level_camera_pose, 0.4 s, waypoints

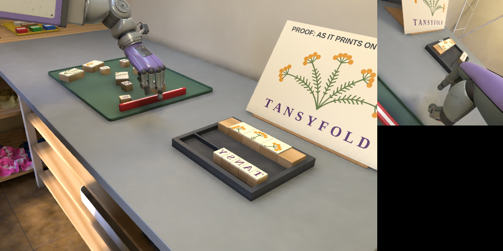R -89 373 911, 3 100 0, 76 -2 -64, 16, tips 15 23 122, 15 72 123, 6 36 87, -9 31 78, -18 32 70. Base. Camera 443, 1 46 89, 100 -2 0
R478593478503600500576498436016t500500500i500500500m500500500r500500500l500500500 B500500500

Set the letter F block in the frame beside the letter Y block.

R455596494500600500541500409016t500499501m500499499r500500499
